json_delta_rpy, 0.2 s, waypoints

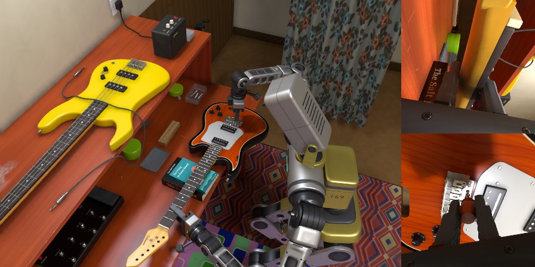R 322 -368 110, 3 6 -100, -15 99 5, 19. L 518 145 85, 78 -63 -1, -3 -5 100, 22. Base. Camera 264 916 1368, 12 -67 -73, -99 -15 -3

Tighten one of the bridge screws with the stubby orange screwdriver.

{"right": {"position": {"x": -0.4, "y": -0.7, "z": -4.0}, "rotation": {"roll": -0.7, "pitch": 3.9, "yaw": -56.5}, "grip": 0.00}, "left": {"position": {"x": -0.5, "y": 0.5, "z": -4.1}, "rotation": {"roll": -0.1, "pitch": 0.7, "yaw": -0.1}, "grip": 0.00}, "base": {"forward": 0.1, "left": -0.1, "turn_left": 0.0}}
